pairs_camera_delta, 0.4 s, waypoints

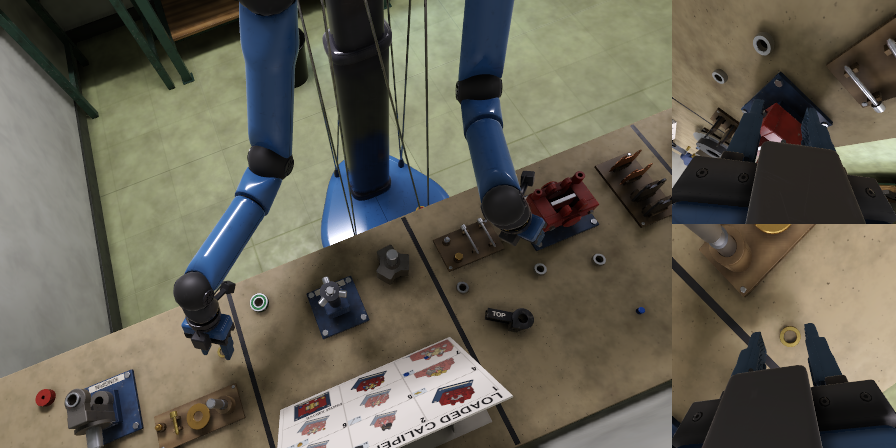R -272 289 1024, 2 71 70, -97 -15 18, 45. L 430 20 1002, 54 24 80, -69 -41 59, 45. Base. Camera 1071, -11 -40 -91

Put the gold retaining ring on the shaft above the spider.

R: position x=-1 y=+17 z=+34 rotation rx=-0.4 ry=+0.5 rz=+0.4 | L: position x=+0 y=+0 z=+0 | base forward=+0 left=+0 turn_left=+0.0
